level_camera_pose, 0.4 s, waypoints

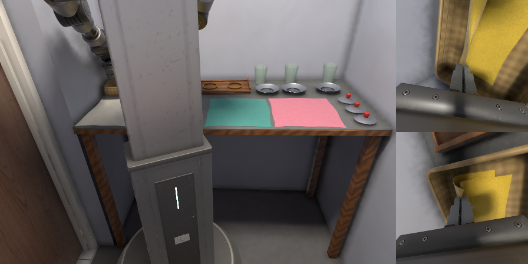R -247 463 1294, 5 89 45, -9 45 -89, 2. L -430 461 1311, 4 89 45, -9 45 -89, 2. Base. Camera 511, -3 52 85, 100 5 0
R438616574505589545491545411002 L392615578504589545491545411002 B500500500

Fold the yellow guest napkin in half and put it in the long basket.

R438615576505589545491545411000 L392615578504589545491545411005
